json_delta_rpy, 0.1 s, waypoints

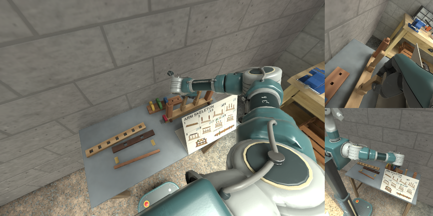R 518 -409 219, 16 -4 -99, -1 -100 4, 6, tips 15 31 125, 15 60 126, 7 45 63, -11 43 56, -22 41 51. Base. Head -27 56. Camera 117 -38 867, 50 -25 -83, -45 -89 0

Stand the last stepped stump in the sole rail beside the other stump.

{"arm": {"position": {"x": 4.5, "y": 0.0, "z": -6.0}, "grip": 0.00, "thumb": {"thumb_x": 3.5, "thumb_y": 26.0, "thumb_z": -10.5}, "index": {"index_x": 5.0, "index_y": -25.0, "index_z": -11.0}, "middle": {"middle_x": -0.1, "middle_y": -0.5, "middle_z": 0.5}, "ring": {"ring_x": 0.7, "ring_y": -0.6, "ring_z": 0.6}, "little": {"little_x": 0.4, "little_y": 0.0, "little_z": 0.0}}, "base": {"forward": 0.4, "left": 0.0, "turn_left": 0.0}, "head": {"pan": -0.2, "tilt": 0.0}}
